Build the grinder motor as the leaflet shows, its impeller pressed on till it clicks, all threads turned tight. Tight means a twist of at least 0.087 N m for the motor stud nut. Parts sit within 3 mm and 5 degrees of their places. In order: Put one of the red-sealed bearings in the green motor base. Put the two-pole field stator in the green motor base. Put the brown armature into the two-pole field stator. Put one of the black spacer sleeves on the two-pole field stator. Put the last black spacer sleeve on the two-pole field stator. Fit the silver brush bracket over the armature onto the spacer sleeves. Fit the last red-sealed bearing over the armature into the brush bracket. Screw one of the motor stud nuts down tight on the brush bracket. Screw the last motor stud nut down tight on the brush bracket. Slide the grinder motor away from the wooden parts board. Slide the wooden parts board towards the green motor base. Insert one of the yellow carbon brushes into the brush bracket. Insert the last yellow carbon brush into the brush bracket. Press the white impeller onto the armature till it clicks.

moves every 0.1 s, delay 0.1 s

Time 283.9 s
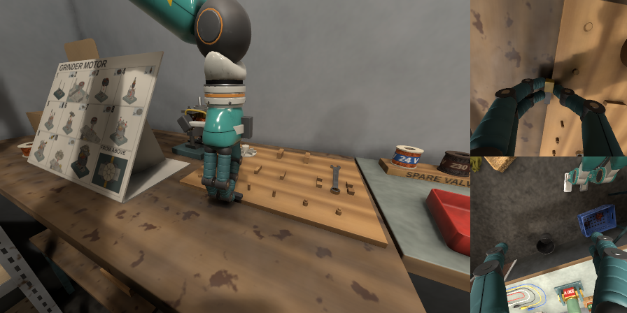C523 R602501199500600500429500571126t500425646i512574647m488574647e593443125 L501543315500600500537500593011t500515645i512487647m488487646e440444334 E544523

Lt500504500i500496500m500496500
Lt500512500i500487500m500488500
Lt500514500i500485500m500485500
Lm500487500
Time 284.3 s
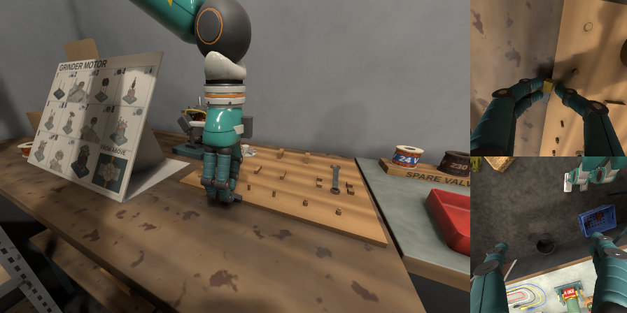C523 R602501199500600500429500571126t500425646i512574647m488574647e593443125 L501543315500600500537500593026t500523645i512479647m488480646e440444334 E544523

hold
hold
hold
L499499499i500501499
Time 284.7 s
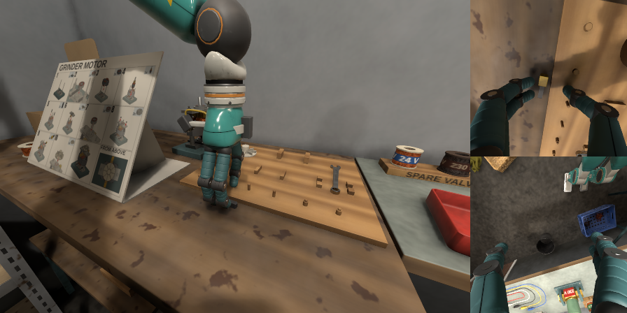C523 R602501199500600500429500571126t500425646i512574647m488574647e593443125 L501543315500600500537500593044t500531645i512470647m488470647e440444334 E544523

L498493496t500497500i500504499m500503500
L496486493i500504500
L497481494t500496500i500504500m500505500
L499480497t500496500i500504500m500505500
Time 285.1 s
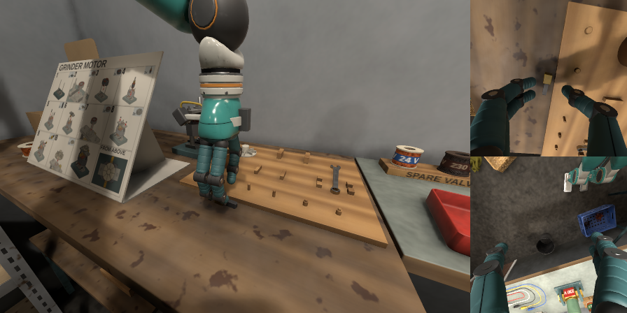C523 R602501199500600500429500571126t500425646i512574647m488574647e593443125 L499538313500600500537500593038t500528645i512474646m488473646e437442333 E544523

L500487500t500496500
L500496500i500503500
Li500501500
Lt500497500i500502500m500503500
Lt500501500i500499500m500500501
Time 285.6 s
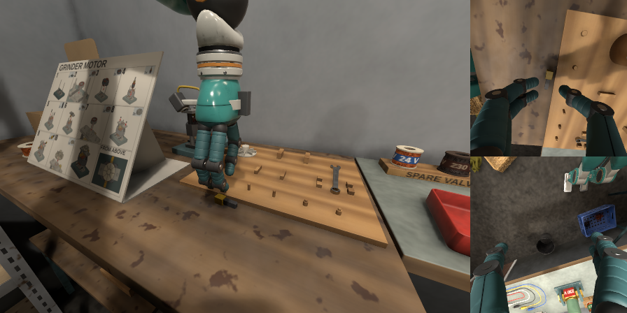C523 R602501199500600500429500571126t500425646i512574647m488574647e593443125 L499535313500600500537500593028t500523645i512478646m488478646e436441332 E544523

Lt500497499i500503499m500503499
Lt500501500i500499500m500499500
hold
L499499500499501500500t500498501i500502501m500502501
L495494496495505502500t500498500i500501500m500502500
L491491493492510504500t500498500i500502500m500503500
L491499493492511504500t500497499i500502499m500503499
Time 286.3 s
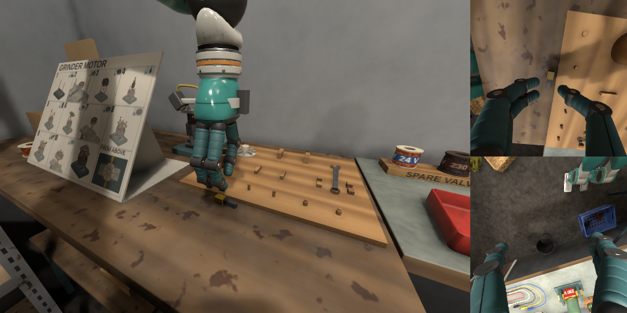C523 R602501199500600500429500571126t500425646i512574647m488574647e593443125 L497533311497600494544507589026t500522645i512479646m488479647e434440331 E544523

L492508494493508503500t500494498i500505499m500506498
L496508497496504502500t500499500i500501500m500502500
L499503499t500496499i500503499m500504499
Lt500503502i500498501m500497501
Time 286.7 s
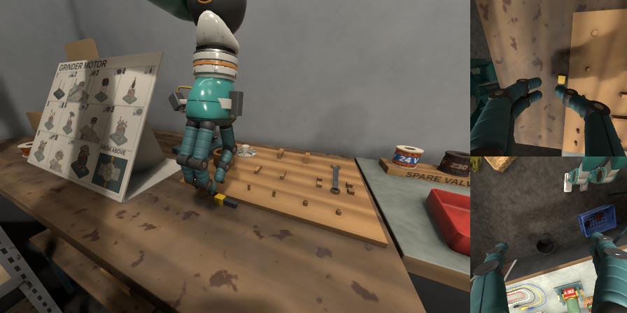C523 R602501199500600500429500571126t500425646i512574647m488574647e593443125 L495535309493599488551514585019t500519644i512482646m488483646e435442332 E544523

hold
Lt500503501i500498501
hold
hold
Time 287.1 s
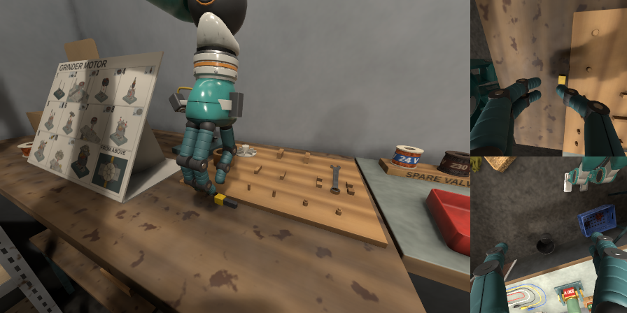C523 R602501199500600500429500571126t500425646i512574647m488574647e593443125 L495535309493599488551514585024t500521645i512480647m488480646e435442332 E544523

L500506500
L500512500
L500515501
L500515501e508503502
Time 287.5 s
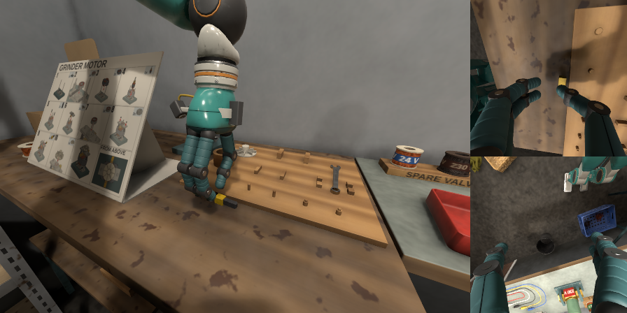C523 R602501199500600500429500571126t500425646i512574647m488574647e593443125 L495540309493599488551514585024t500521645i512480647m488480646e436444333 E544523

L500512500
L501508500
L500505500
L498504499
